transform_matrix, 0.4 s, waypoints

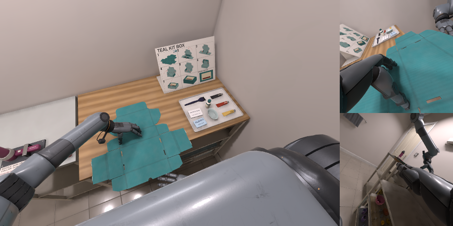R 187 -73 765, 26 44 -86, 43 74 52, 28, tips 58 103 74, 33 142 97, 6 152 101, -22 144 97. L 490 72 871, -20 -5 -98, -11 99 -3, 96, tips 17 12 122, 29 -105 124, 6 -107 125, -18 -107 121. Base. Camera 116 -26 1613, 51 -20 -84, -36 -93 0
right matrix: -0.863 0.434 0.260 0.187 0.506 0.739 0.445 -0.073 0.001 0.515 -0.857 0.765; gripper: 0.028; thumb: 0.058 0.103 0.074; index: 0.033 0.142 0.097; middle: 0.006 0.152 0.101; ring: -0.022 0.144 0.097
left matrix: -0.974 -0.108 -0.197 0.490 -0.101 0.994 -0.048 0.072 0.201 -0.027 -0.979 0.871; gripper: 0.096; thumb: 0.017 0.012 0.122; index: 0.029 -0.105 0.124; middle: 0.006 -0.107 0.125; ring: -0.018 -0.107 0.121
base: 0.000 0.000 0.000

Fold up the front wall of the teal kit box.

right matrix: -0.864 0.435 0.254 0.192 0.504 0.744 0.439 -0.070 0.002 0.507 -0.862 0.788; gripper: 0.027; index: 0.033 0.142 0.096; ring: -0.022 0.144 0.098
left matrix: -0.974 -0.115 -0.195 0.490 -0.107 0.993 -0.051 0.072 0.200 -0.028 -0.979 0.859; thumb: 0.017 0.013 0.122; index: 0.029 -0.106 0.123
